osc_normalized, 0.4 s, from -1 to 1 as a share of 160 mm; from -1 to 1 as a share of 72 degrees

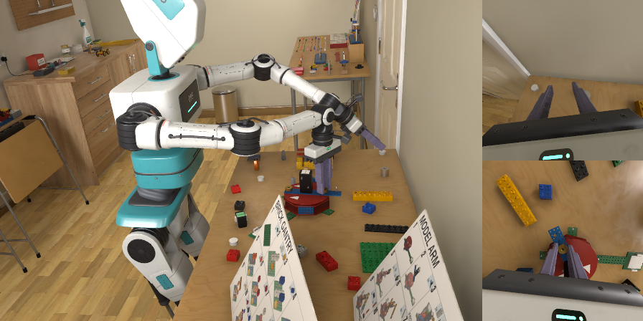R 560 -1 869, 0 0 -100, -63 -77 0, 24. L 760 279 903, 68 19 -71, 26 -96 0, 49. Base. Camera 588 -1322 1607, -20 88 -42, 98 17 -10

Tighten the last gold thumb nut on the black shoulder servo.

[0.000, 0.001, -0.002, 0.000, 0.000, -0.691, 0.46, 0.000, 0.000, 0.000, 0.000, 0.000, 0.000, 0.23, 0.000, 0.000, 0.000]
